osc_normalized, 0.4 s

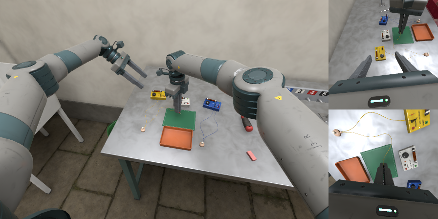R 694 131 48, -3 -9 -100, 95 -30 0, 3. L 775 347 126, 15 -69 -70, -98 -21 0, 88. Camera 134 28 611, 68 21 -71, 30 -95 0

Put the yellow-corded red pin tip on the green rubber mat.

[-0.010, -0.015, -0.083, -0.027, 0.013, -0.001, 1.00, -0.010, 0.016, 0.026, 0.000, 0.000, 0.000, -0.38]
